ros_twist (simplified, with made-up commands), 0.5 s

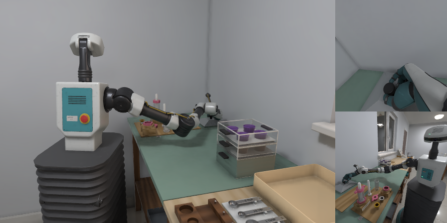R 600 -663 57, 74 35 -57, 43 -90 0, 17, tips 15 24 124, 15 70 125, 6 44 74, -10 40 66, -22 39 60. Base. Camera -1092 -489 521, 97 8 -25, 8 -100 -1

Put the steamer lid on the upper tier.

twist: {linear: {x: 0.003, y: 0.006, z: 0.026}, angular: {x: 0.00, y: 0.00, z: -0.03}}
gripper: {position: 0.001}
thumb: {thumb_x: 0.002, thumb_y: 0.034, thumb_z: -0.010}
index: {index_x: 0.004, index_y: -0.037, index_z: -0.010}
middle: {middle_x: 0.000, middle_y: 0.000, middle_z: -0.011}
ring: {ring_x: 0.000, ring_y: 0.000, ring_z: -0.011}
little: {little_x: 0.001, little_y: 0.001, little_z: -0.009}
cmd_vel: {linear: {x: 0.000, y: 0.000}, angular: {z: 0.000}}
